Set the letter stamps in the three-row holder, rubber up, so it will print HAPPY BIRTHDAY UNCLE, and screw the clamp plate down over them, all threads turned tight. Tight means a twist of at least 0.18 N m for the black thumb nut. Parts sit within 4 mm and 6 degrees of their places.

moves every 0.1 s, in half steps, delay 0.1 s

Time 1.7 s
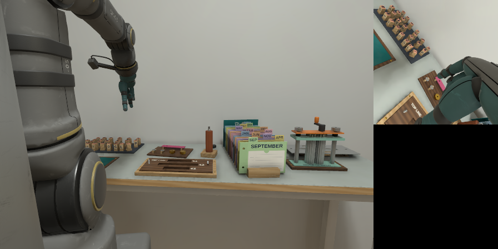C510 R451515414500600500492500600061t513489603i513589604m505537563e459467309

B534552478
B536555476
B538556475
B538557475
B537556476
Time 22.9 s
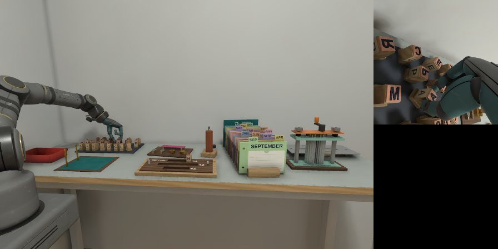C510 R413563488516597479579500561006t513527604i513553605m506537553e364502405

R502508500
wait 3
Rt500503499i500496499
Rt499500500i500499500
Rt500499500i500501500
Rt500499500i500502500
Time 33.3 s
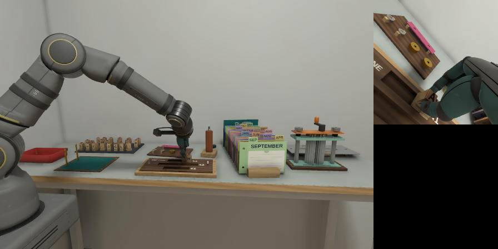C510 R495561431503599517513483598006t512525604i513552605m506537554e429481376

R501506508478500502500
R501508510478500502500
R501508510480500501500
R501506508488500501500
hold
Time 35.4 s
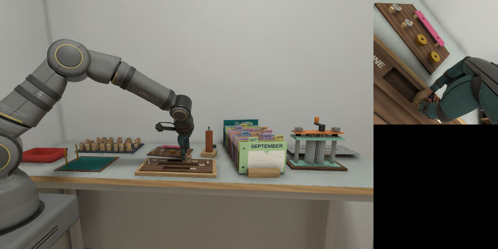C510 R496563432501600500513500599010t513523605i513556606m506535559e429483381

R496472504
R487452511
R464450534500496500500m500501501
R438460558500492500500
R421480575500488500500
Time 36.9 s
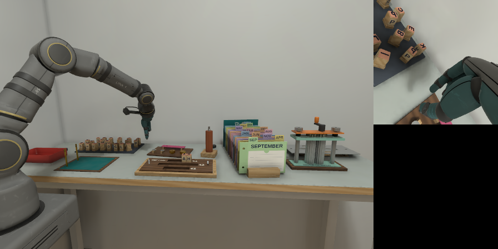C510 R451554473500600500489500599011t513523605i513556606m505536562e413480389

R414502578500488502500
R429510565500490502500
R448518548
R472516526502498500500
hold
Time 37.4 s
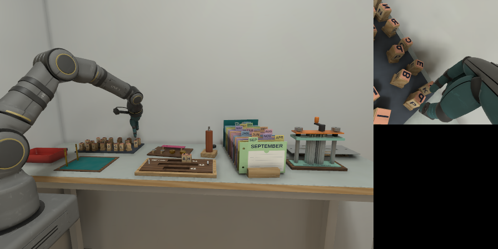C510 R434556489500600499482501598011t513523605i513556606m505536562e409484397

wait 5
R502500500
hold
hold
R502498500
hold
hold
R500516498t500498500i500501500
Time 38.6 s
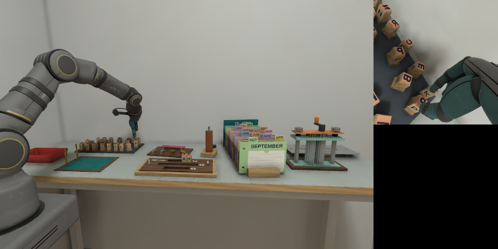C510 R434556489500600500482500598011t513523605i513556606m505536562e409485398

R500532498
R500538498e499510510
R500532500
R500520500
hold
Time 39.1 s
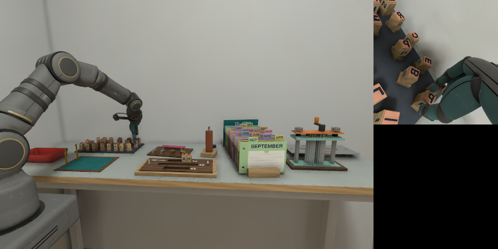C510 R434562489500600500482500598013t513521605i513557606m505536562e409486399

hold
hold
Rt500504500i499496500
Rt500506500i500494500
Ri500493500
Rt500505500i501493500
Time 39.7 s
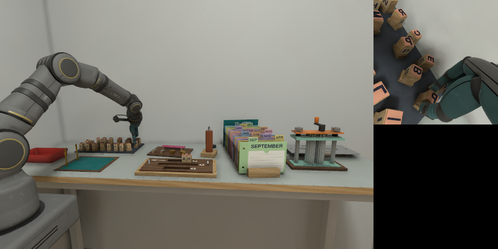C510 R434564489500600500482500598009t513524605i513554606m505536562e409487399

Rt500502499i500496498
Rt501507498i501492497m500500498
Rt501509497i501492497m500500497
hold
Rm500500497
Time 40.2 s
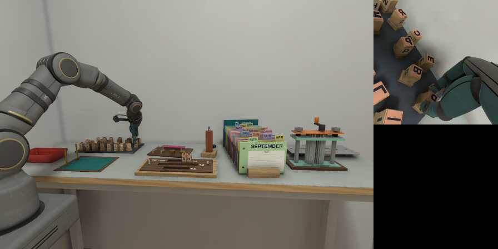C510 R434563489500600500482500598006t513525605i513551605m505536561e409487399

Ri501492498
Rm500500497
hold
R502496500
R502472498m500500497
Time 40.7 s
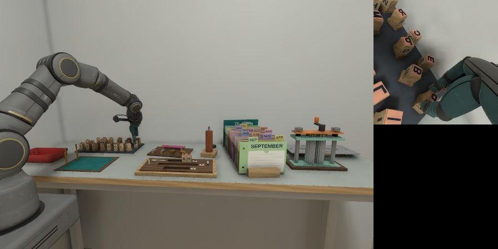C510 R434564489500600500482500598006t513526604i513552606m505537557e409487399

R507448492
R528438470500504500500
R554448446500506500500
R576468423500510500500
R582486414500510500500
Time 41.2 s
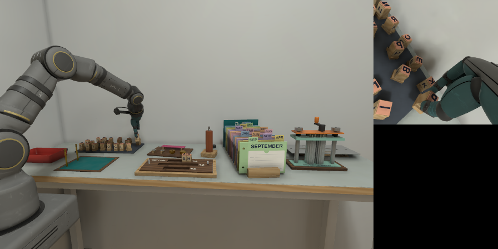C510 R439554484500600500484500599006t513526604i513552606m505537554e409482394

R587496410498512500500
R587500410498514500500
R587500410498516500500
R585500410500516500500
R585500410500516500500
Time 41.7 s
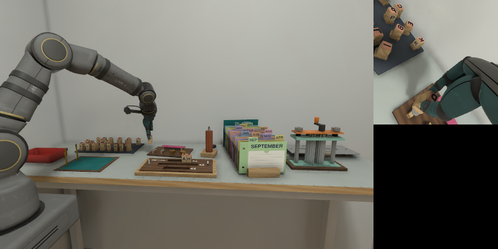C510 R458552464500600500494500600006t513526604i513552606m505537554e413477385

R587500410500514500500
R587500410498514500500
R584500412500514500500
R580508415510512499500
R569518425520510497500
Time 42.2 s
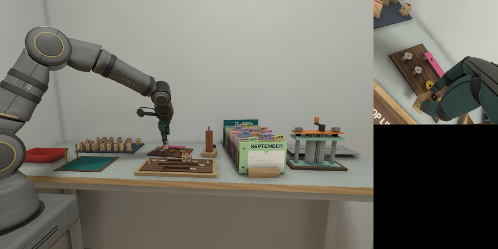C510 R478552443500600500506500600006t513526604i513552606m505537554e418476379

R548536445526506498500
R526544468524504498500
R511534487516502497500
R504516496508502499500
hold
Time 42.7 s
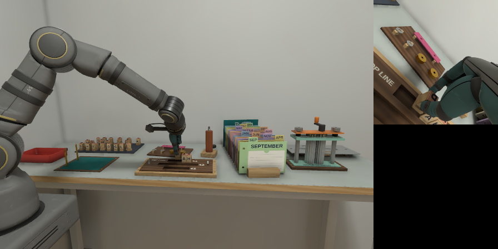C510 R489559432502599517511483598006t513526604i513552606m505537554e425478374

hold
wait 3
R498500502
hold
hold
hold
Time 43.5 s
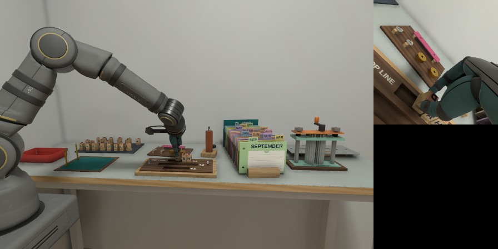C510 R489560432502598518511482598006t513526604i513552606m505537554e425478374

R504502502502502498500
R508504503504504498500
R508506503
R506508500
R502506498496500500500
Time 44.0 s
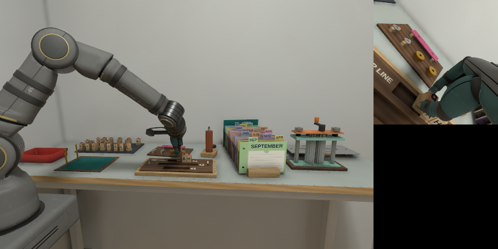C510 R490560432503598520513480597006t513526604i513552606m505537554e426479374

R502504498492500499500
R502504502484500501500
R501506508478502502500
R501508510476500502500
R501508510480500503500
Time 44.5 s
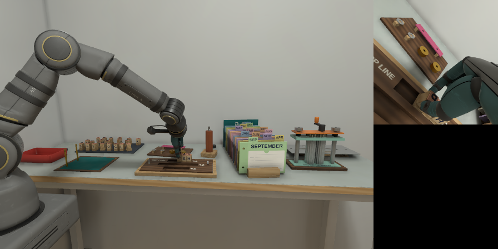C510 R490562432502600509513490599006t513526604i513552606m505537554e425479376

R502506506488500501500
hold
R500500502t500507498i502491497m500501499
hold
hold
